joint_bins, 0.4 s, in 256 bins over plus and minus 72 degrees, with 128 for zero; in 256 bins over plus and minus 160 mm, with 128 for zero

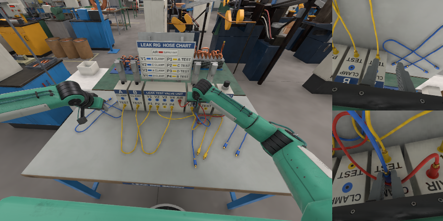R joints 59 26 -60 89 39 -85 51, 730 -130 941, 48 0 -88, 1 100 0, 14. L joints 104 73 -112 121 64 -61 54, 572 377 1008, 50 -1 -87, 1 100 0, 35. Torso joints 668. Base. Camera 134 7 1462, 70 5 -71, 7 -100 0

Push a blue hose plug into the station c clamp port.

128 128 128 127 128 128 128 1 128 128 128 128 128 128 128 80 128 128 128 128
